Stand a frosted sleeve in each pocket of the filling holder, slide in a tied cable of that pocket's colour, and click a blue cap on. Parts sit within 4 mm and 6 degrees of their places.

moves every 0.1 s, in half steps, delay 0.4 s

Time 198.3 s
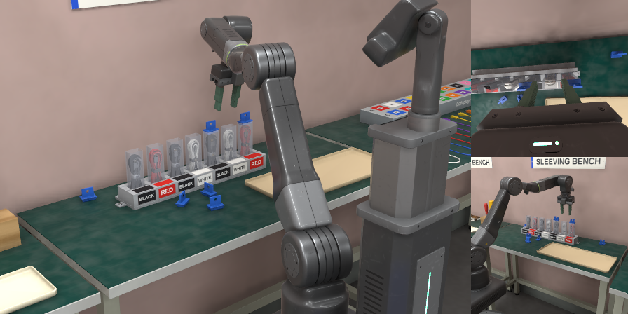C520 R496635723482597516576504564049e520581622

R574546593525502515500
R574552593525502513500
R572556588523504512500
R566558581524504510500
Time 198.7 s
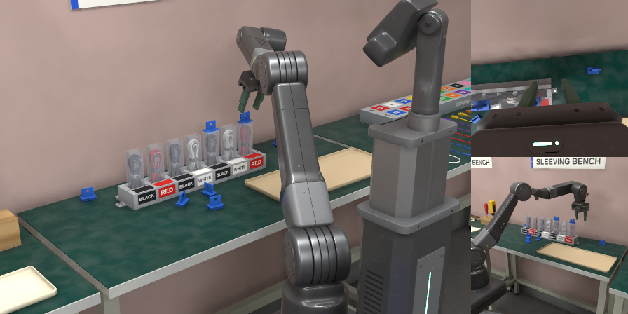C520 R512643744469590530577505563049e529589633

R554556567520504509500
R538554549513504504500
R523544527508502503500
R509530510
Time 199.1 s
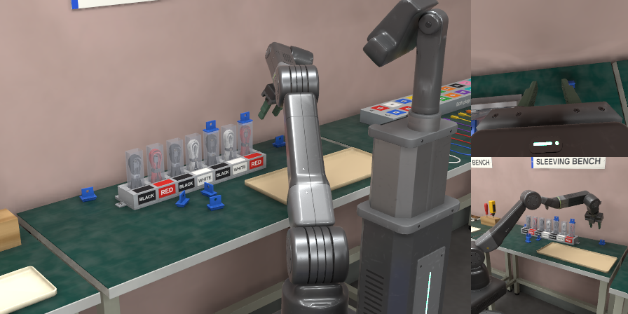C520 R528656764462581546578501562049e538600644

R502514501500500500500
hold
R499500497
hold
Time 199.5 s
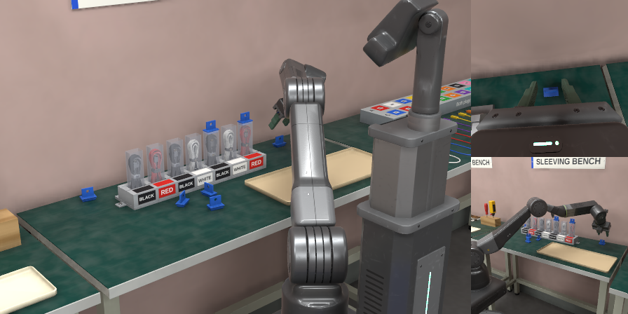C520 R534665771461576551579500561049e542607649

hold
hold
R499512496500498500500
R498528493
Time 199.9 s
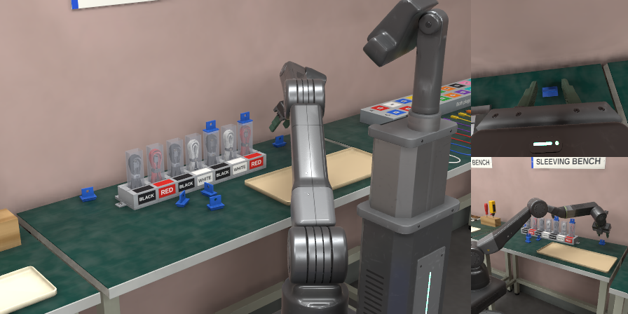C520 R534666771461577551579500561049e541608650

R500540494
R499538496
R499530497
R499516497
R499504497
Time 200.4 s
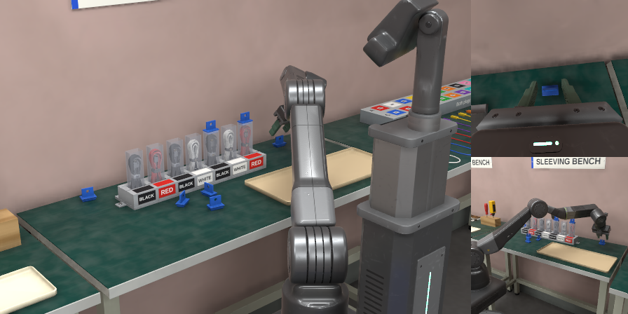C520 R533672771460577550578500562049e542609650

hold
R501498498500498500474
hold
hold
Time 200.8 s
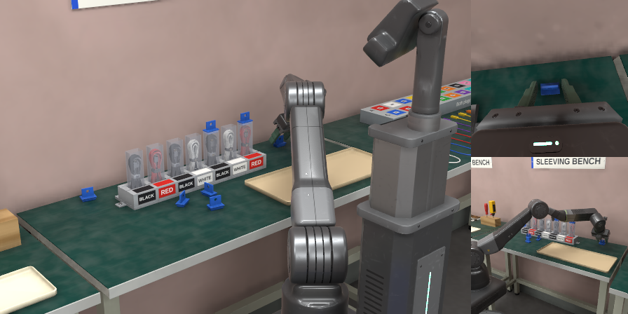C520 R533677771460577550579500562049e542610651

R499496497
hold
hold
hold
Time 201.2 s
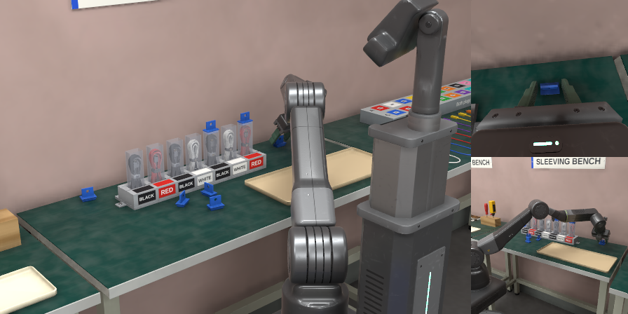C520 R533677771460577550578500563049e542610651

hold
R501476498
R499452496502502501500
R491426484504504501500
R478410471506506500500
R463402452504508499500
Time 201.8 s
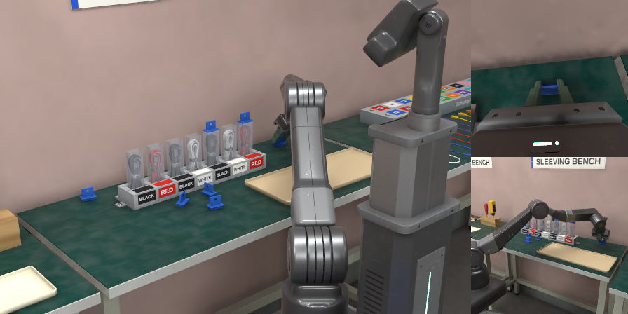C520 R533675771460577550578500563031e542610651

R453404433504508499500
R442412421504506501500
R440418416502506501500
R435426413502504501500
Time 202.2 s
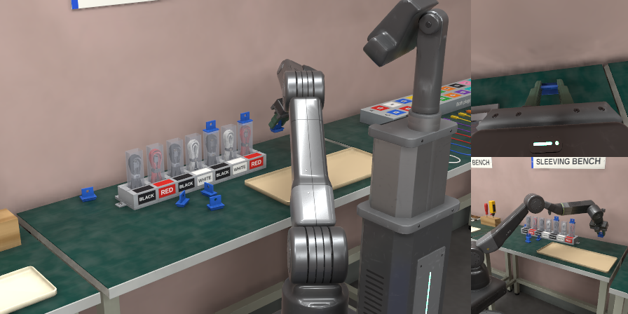C520 R529658765462575554581498559031e539597642

R432430407504502501500
R431440405504498501500
R429448402502494501500
R429466404499490502500
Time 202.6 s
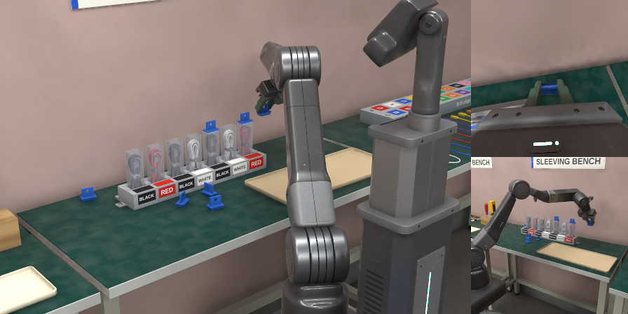C520 R516640748464573558583497555031e533579622

R431484409496486501500
R445512426492488497500
R463532445491490497500
R481538468492494499500
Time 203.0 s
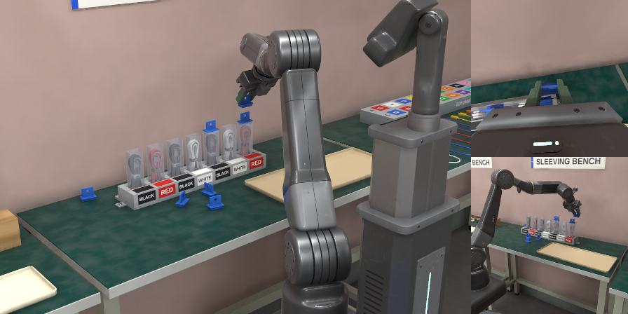C520 R501630727461572558581497558031e530568602

R492532485494498500500
R497518495496500499500
hold
hold
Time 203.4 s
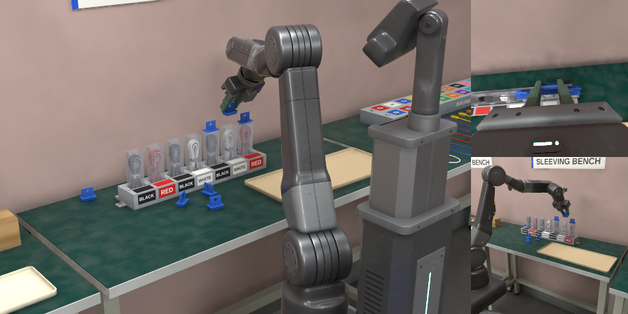C520 R493635715458575551577499564031e529566596

hold
hold
R501506498
R501514498501498498500
R501516498
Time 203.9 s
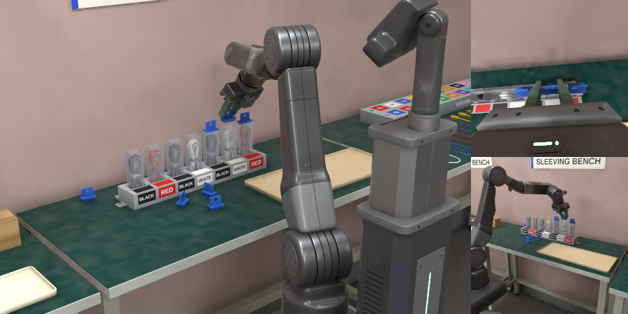C520 R492637715459577550577500564031e529566597

R501512498500500500500
R501510498
R501510498
R501514498
R498518499
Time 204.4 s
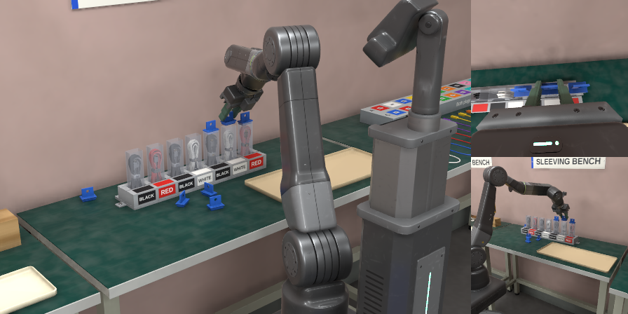C520 R492640715459577549576499564031e529567598

R498514499
R497516501
hold
R498514499
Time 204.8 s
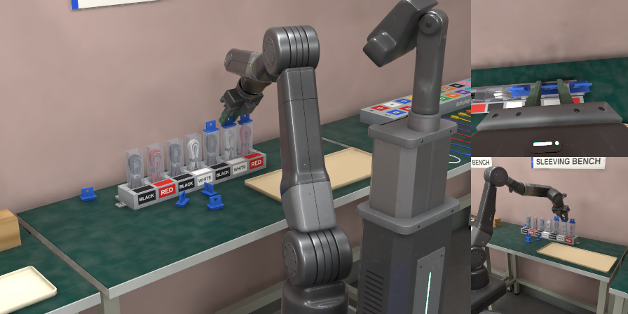C520 R492643715459577549577500564031e528567599

R501506498
R501496498
R501490498
R499488497
R499490497
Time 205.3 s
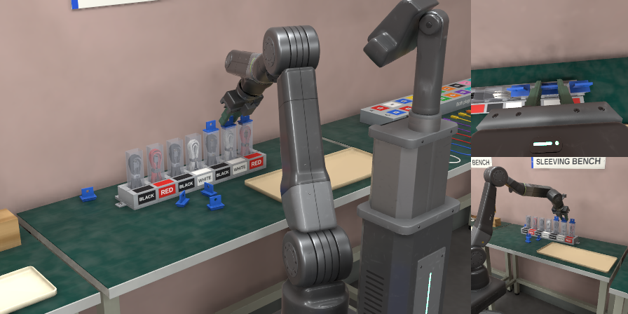C520 R493643715459576550577500564031e529567599

R501492498
hold
hold
hold
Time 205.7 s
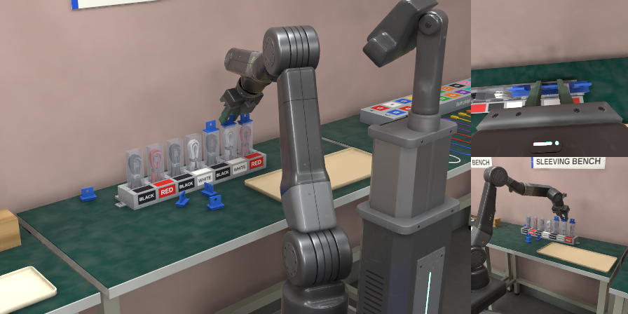C520 R492642715459577549577500564031e529567598

R501506496
R501512496500500500515
hold
R501502498
hold
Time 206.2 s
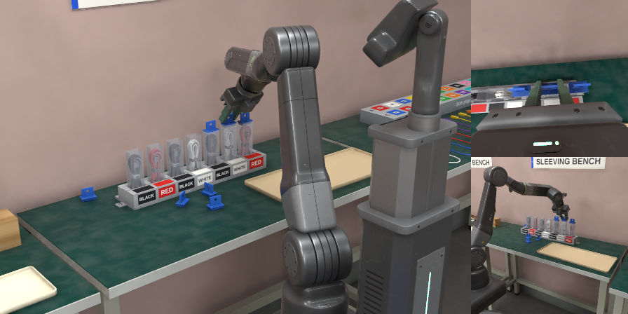C520 R493642715459577549577500564031e529567598

hold
R499498497
hold
hold
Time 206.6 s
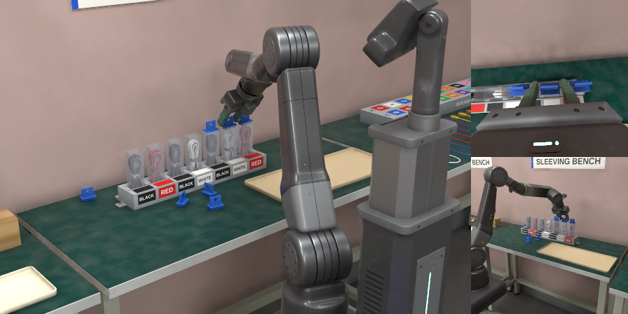C520 R493643715459577549577500564046e529567599

hold
R501476498
R502454494500500500503
R506452477
R506466456501498498500
R494496424497492497500
R478522397492486493500
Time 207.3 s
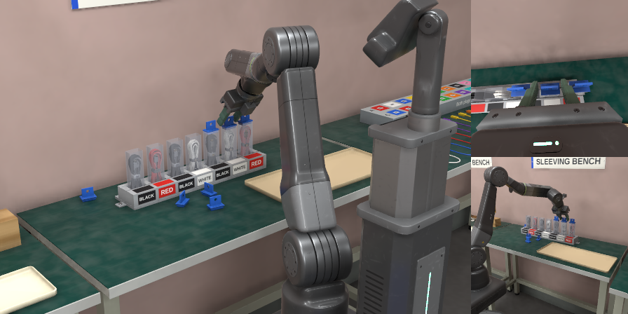C520 R493640715459577549577500564046e529567597

R459544385489478488500
R445556382488472485500
R435564387489466484500
R429564392489464484500
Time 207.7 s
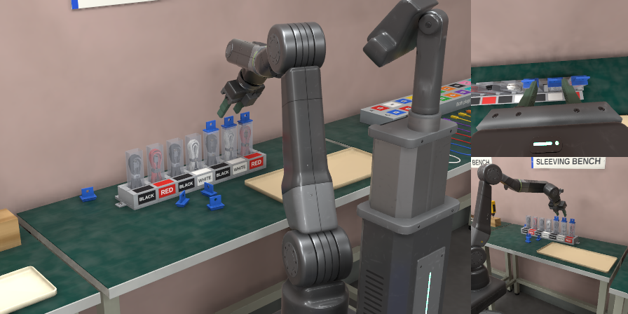C520 R492636703459578546574500567049e531563586

R423566396489462484500
R425566403489462484500
R434560419491466484500
R445550437492474487500
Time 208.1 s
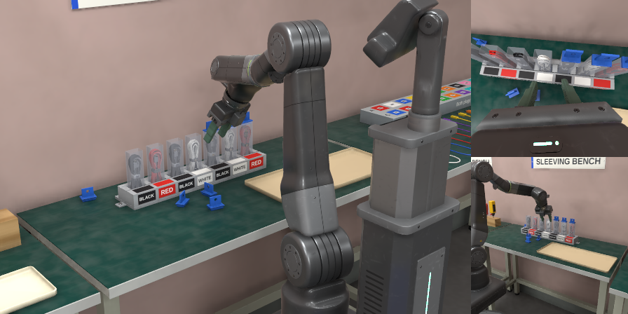C520 R480648678460586531558498582049e530561578

R465538461494482492500
R480528478495490496500
R492514491496496499500
hold
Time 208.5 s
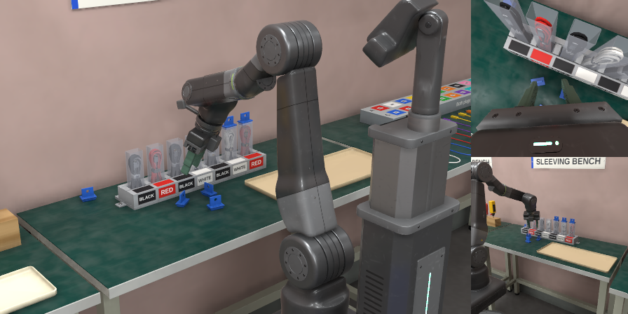C520 R465662659465592515535498594049e524562580

hold
hold
hold
R500514500
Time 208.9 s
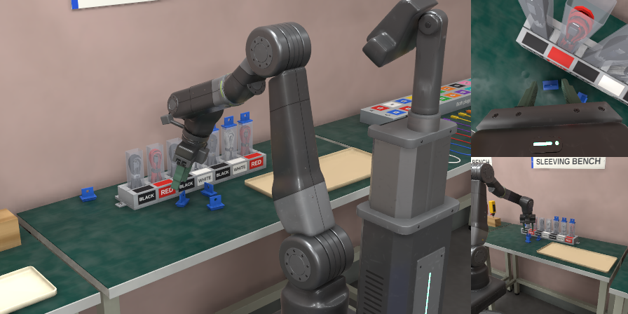C520 R461667655467594510528500596049e521563581

R500530500500502500500
R500540500
R501540498
R503532499
R501518498
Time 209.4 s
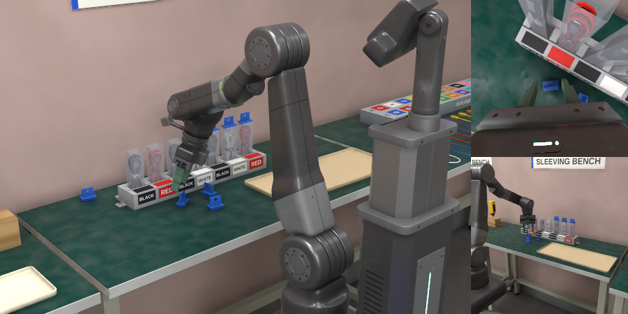C520 R461670655467594510529500596049e520564583

R501508498
hold
hold
R503498499500500500474
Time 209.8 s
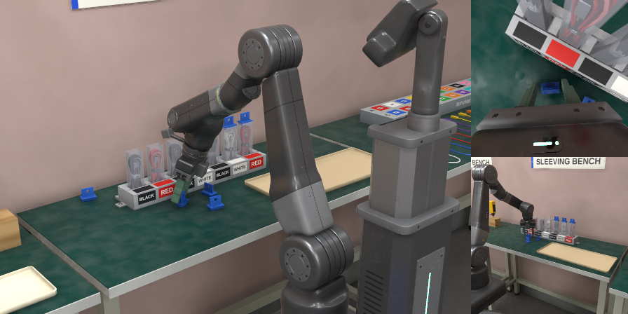C520 R461677655467594510529500596049e517565586

hold
hold
hold
hold
hold
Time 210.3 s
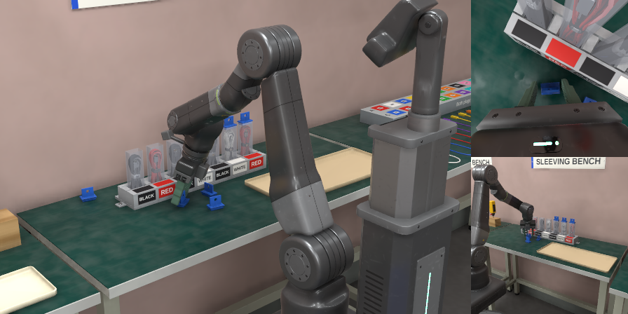C520 R461678655467594510529500596048e517565586

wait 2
R500476500
R500452500500502500500
R497422501502512501500
R492400506501524503500
R482384515501536503500
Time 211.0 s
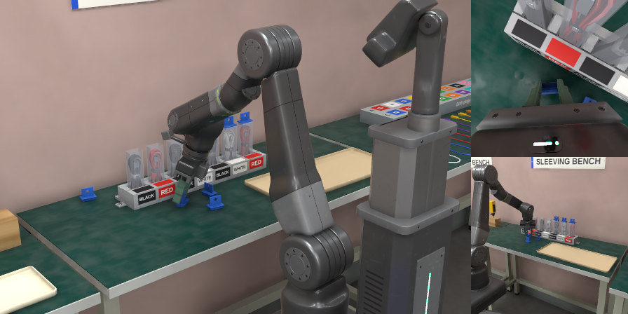C520 R461676655467594510529500596031e518565585

R469382530501542503500
R453396545501544503500
R442416559500544500500
R444448561498538499500
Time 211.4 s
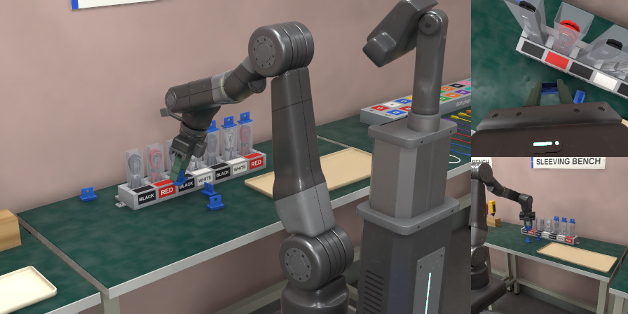C520 R459656657468594516545500590031e524562577

R452476554498530499500
R468496538500520500500
R482506523501510498500
R492506510500504500500
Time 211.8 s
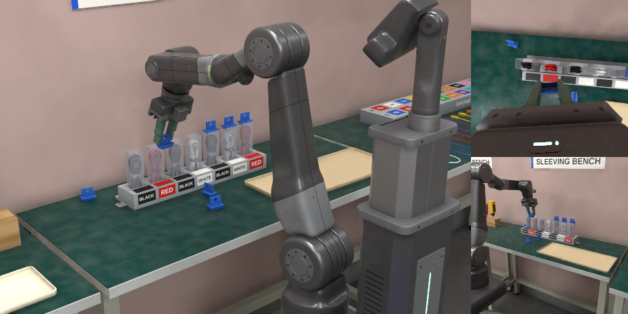C520 R448638668475594524570500571031e517564581

hold
hold
hold
hold
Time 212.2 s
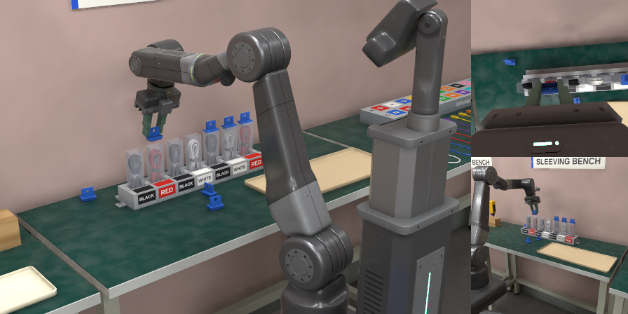C520 R443638674478594526577500564031e511567586

R503506499
R503512499
R503514499
R503512499
R503512499
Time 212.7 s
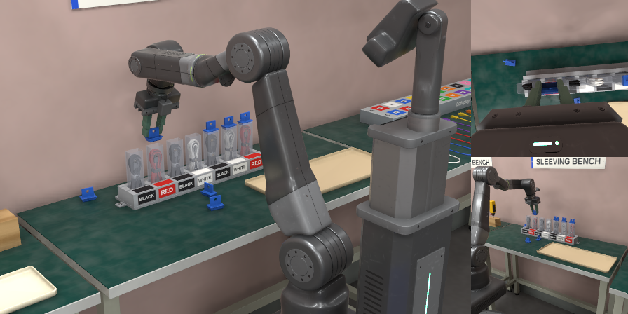C520 R443638674478594526577500564031e511567586

R501512498
R500514500
R500518500
R502516501
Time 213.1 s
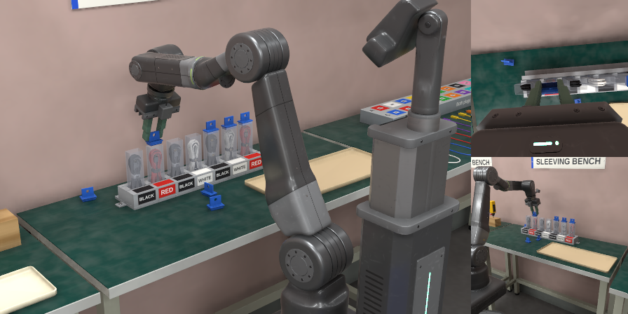C520 R443641674478594526577500564031e511567587

R500516500
R500518500
R500516500
R501506498
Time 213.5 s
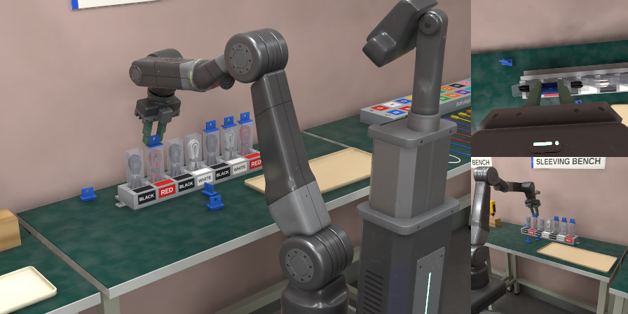C520 R443644674478594527577500564031e510567587

R501496498
R501490498
R501486498
R503488499
hold
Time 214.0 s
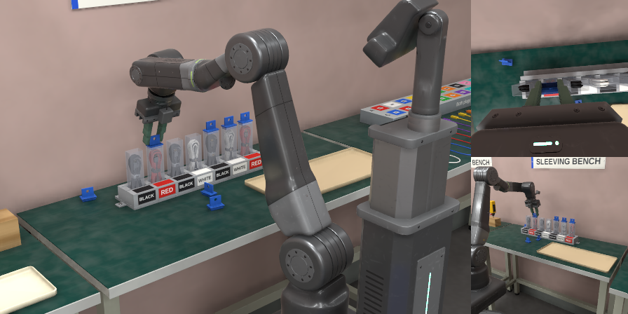C520 R443644674478594527577500564031e510567587

hold
hold
R501504498
R501510498500502500515
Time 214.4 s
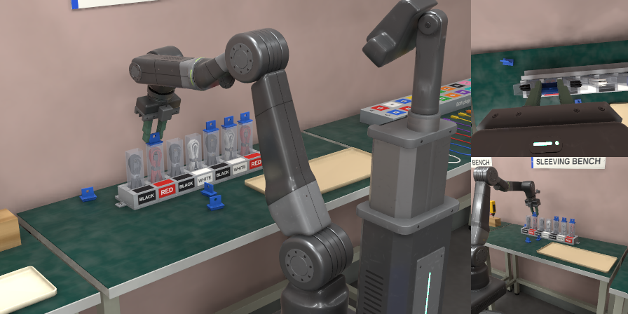C520 R443642674478594526577500564031e511567587

R501508498
R503502499500500500500
hold
hold
R501500498
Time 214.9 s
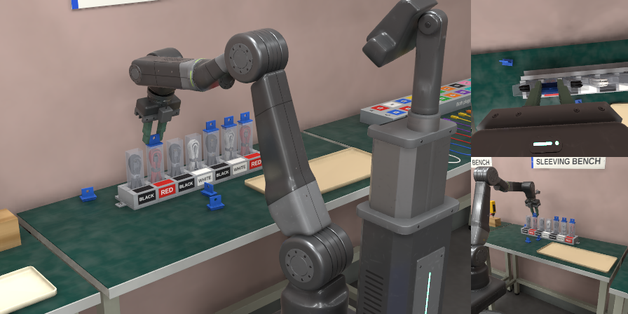C520 R443643674478594526577500563043e510567587

hold
hold
hold
hold
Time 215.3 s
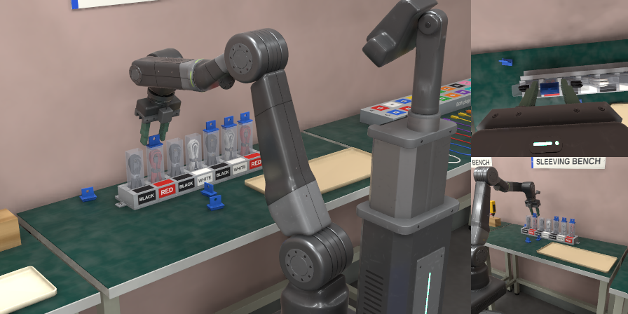C520 R443643674478594526577500564046e510567587

R503478499
R501460498500500500503
R492454497501498503500
R482464496503498503500
R465490492502496501500
R446518486
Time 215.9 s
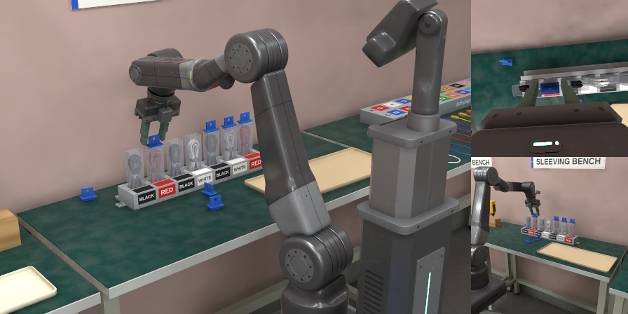C520 R443641674478594526577500564046e511567587

R425544485498502499500
R412558481498510499500
R405568481498514499500
R403570480498516499500
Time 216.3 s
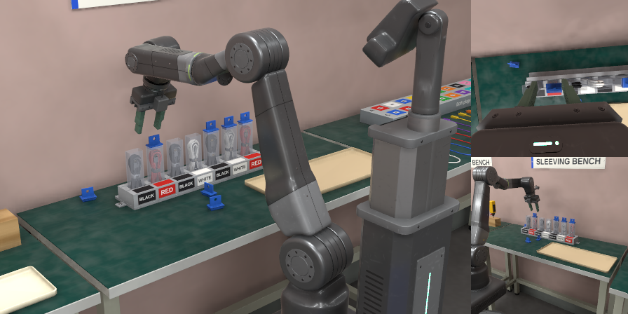C520 R437636673477594527576500565049e508568587

R406568483500516500500
R413564483502516501500
R431554485501514503500
R449544489501510503500
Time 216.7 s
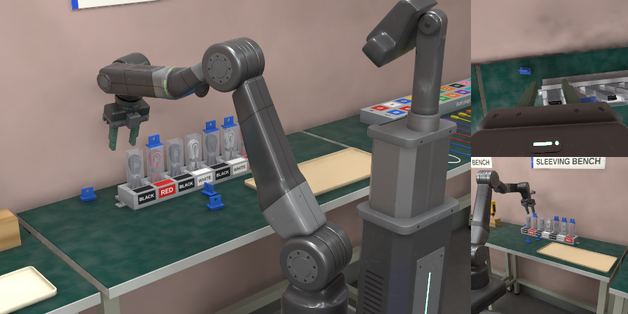C520 R418649669480594527580500559049e492576591

R468532494501506503500
R484524497500502500500
R496510499
hold
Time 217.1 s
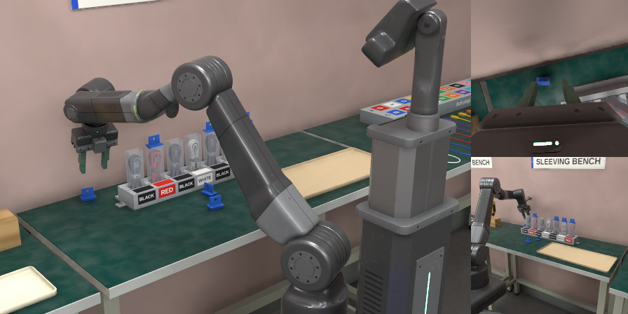C520 R400663666483594529587500550049e479585593

hold
hold
hold
hold
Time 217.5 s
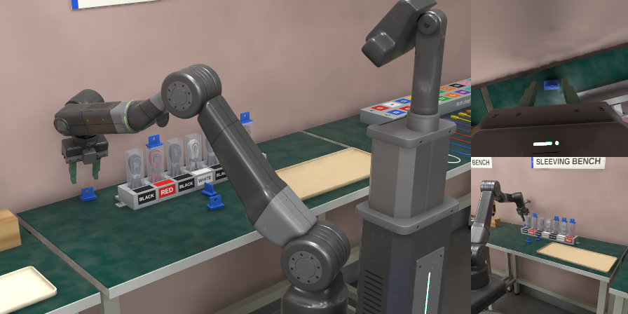C520 R397667665484594530587500548049e477587593

hold
R504498501
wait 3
R504514501
R505530504
R503540503
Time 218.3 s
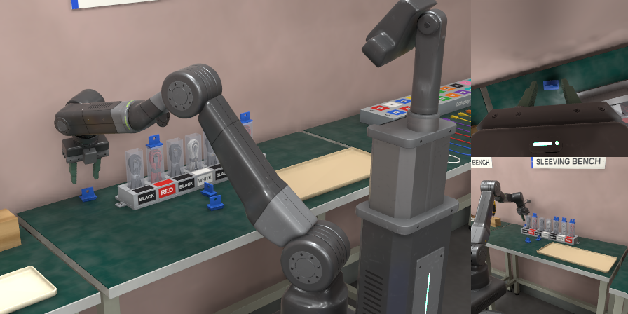C520 R397667665484594530587500549049e477587593

R502542501
R503532499
R503518499
hold
hold
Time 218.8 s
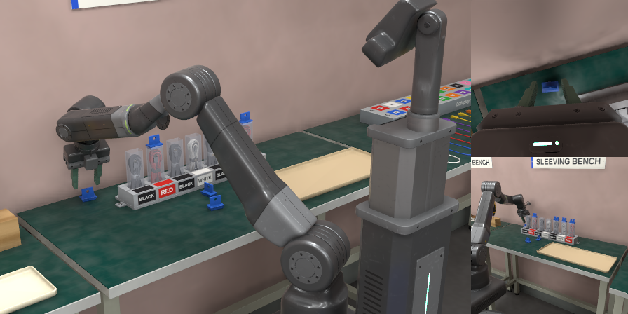C520 R397673666483594530587500549049e476588594

hold
R502498501500500500474
hold
hold
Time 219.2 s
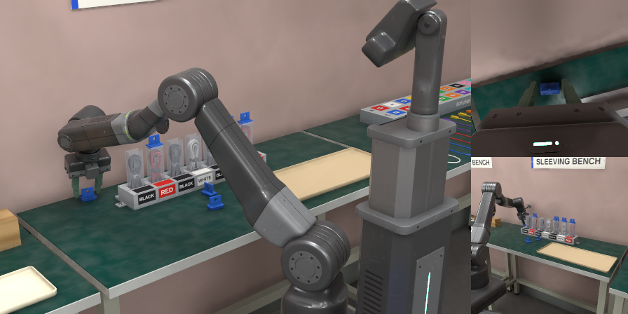C520 R398678666484594530587500549049e475589595

R503498499
hold
hold
hold
hold
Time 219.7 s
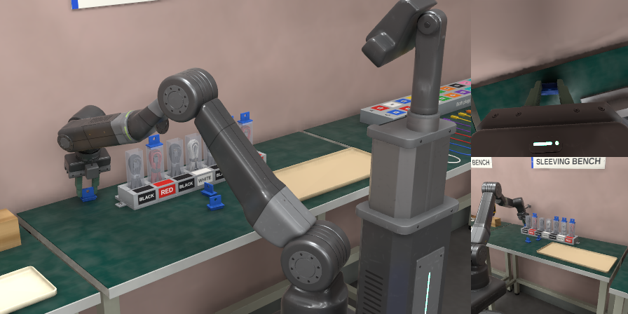C520 R398678666484594530587500549031e475589595

R503478499500500500490
R503454499501498503500
R511424499503494505500
R523404499503488505500
R545392498503484503500
R563394496501484503500
R576400494502484501500
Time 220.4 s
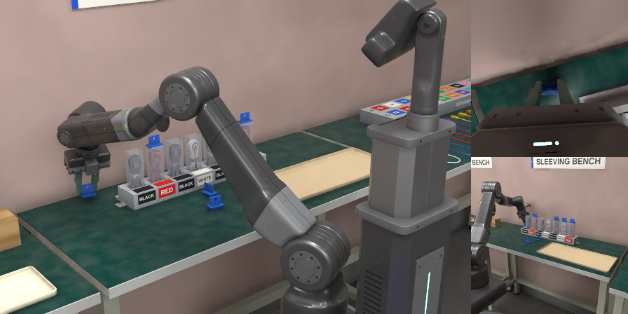C520 R398671666482594530587500550031e478586593

R584408495500486500500
R584424495501488498500
R578442495501492498500
R565472495499498497500
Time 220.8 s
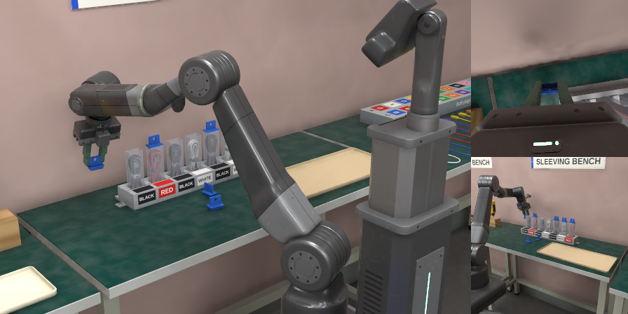C520 R406652665477593530581502558031e488578590

R552498496497502497500
R530516498497504495500
R515520499497502495500
R505512497
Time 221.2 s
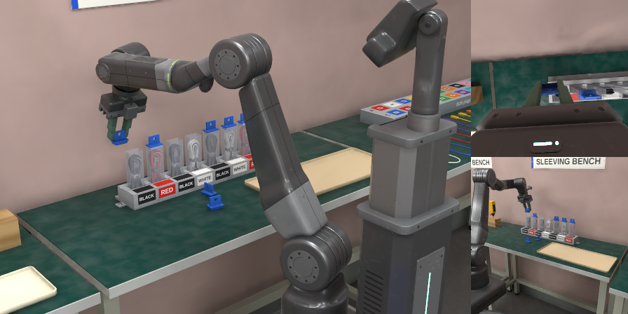C520 R425635664475593528576501565031e506568583

hold
hold
hold
hold
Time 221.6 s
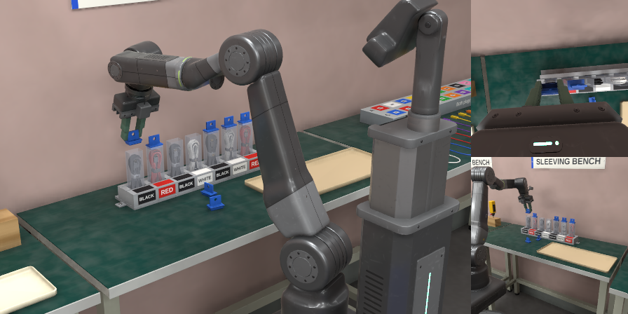C520 R431638664478594526577500564031e507567583

R501506498
R501514498498502499500
R501516498
R500514500500500500500
R501512498
R503510499
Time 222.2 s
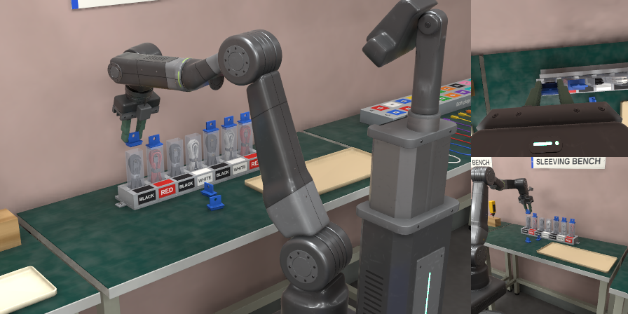C520 R431639664478594526577500564031e507567583

R503514499
R500518500
R500514500
R500516500
